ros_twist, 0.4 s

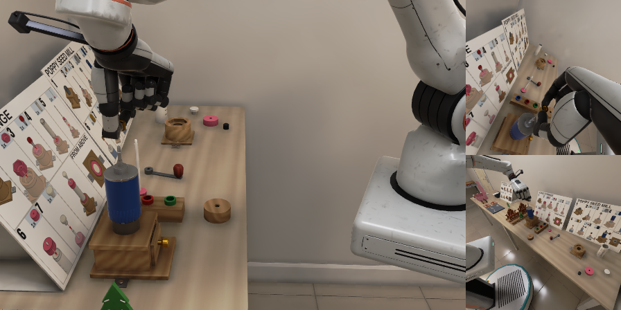R 577 298 268, 10 -2 -99, 25 -97 5, 3, tips 25 49 154, 26 82 156, 9 64 89, -15 61 79, -31 60 72. Base. Camera 104 914 606, 35 -82 -45, -91 -40 2

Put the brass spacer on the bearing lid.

twist: {linear: {x: -0.001, y: 0.024, z: -0.041}, angular: {x: 0.00, y: 0.00, z: 0.00}}
gripper: {position: 0.000}
thumb: {thumb_x: 0.000, thumb_y: 0.000, thumb_z: 0.000}
index: {index_x: 0.000, index_y: 0.000, index_z: 0.000}
middle: {middle_x: 0.000, middle_y: 0.000, middle_z: 0.000}
ring: {ring_x: 0.000, ring_y: 0.000, ring_z: 0.000}
little: {little_x: 0.000, little_y: 0.000, little_z: 0.000}
cmd_vel: {linear: {x: 0.000, y: 0.000}, angular: {z: 0.000}}
